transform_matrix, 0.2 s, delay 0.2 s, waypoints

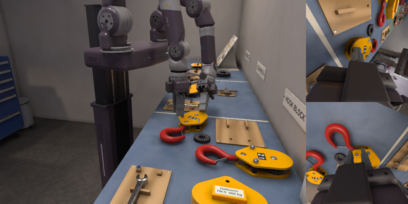R 320 -171 982, 1 0 -100, -68 73 -1, 26. L 372 -37 953, 15 -76 -63, -19 -65 73, 0. Base. Camera 636 -892 1301, -48 81 -34, 86 50 -2
right matrix: -0.732 -0.681 0.014 0.320 -0.681 0.732 -0.001 -0.171 -0.010 -0.011 -1.000 0.982; gripper: 0.026
left matrix: 0.970 -0.189 0.153 0.372 -0.007 -0.653 -0.758 -0.037 0.243 0.734 -0.634 0.953; gripper: 0.000
base: 0.000 0.000 0.000

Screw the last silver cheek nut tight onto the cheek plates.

right matrix: -0.487 -0.873 0.012 0.319 -0.873 0.487 -0.013 -0.229 0.006 -0.017 -1.000 0.982
left matrix: 0.973 -0.174 0.151 0.371 -0.002 -0.663 -0.749 -0.038 0.230 0.728 -0.646 0.950
